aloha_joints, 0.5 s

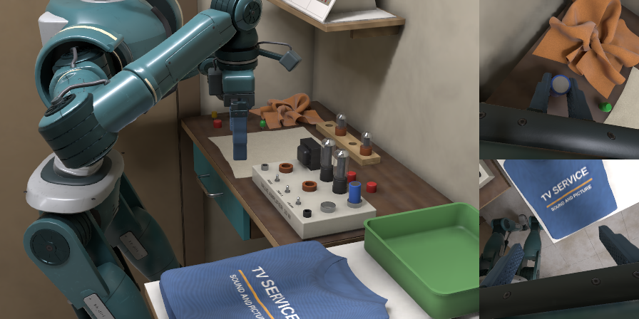R joints 103 76 -73 121 -70 113 -140, 330 -330 1119, 0 1 -100, 16 -99 -1, 110. L joints -38 21 47 127 22 -69 30, 245 571 852, 44 50 -75, 75 -66 0, 23. Torso joints 400. Base. Camera 457 -1409 1567, -10 91 -41, 99 11 -1
[-0.669, 0.361, 0.820, 2.213, 0.382, -1.197, 0.519, 0.21, 1.803, 1.335, -1.276, 2.114, -1.229, 1.971, -2.445, 1.00, 0.400, 0.000, 0.000, 0.000]

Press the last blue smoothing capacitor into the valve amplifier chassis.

[-0.602, 0.457, 0.749, 2.382, 0.403, -1.393, 0.562, 0.00, 1.803, 1.335, -1.276, 2.114, -1.229, 1.971, -2.445, 1.00, 0.400, 0.000, 0.000, 0.000]
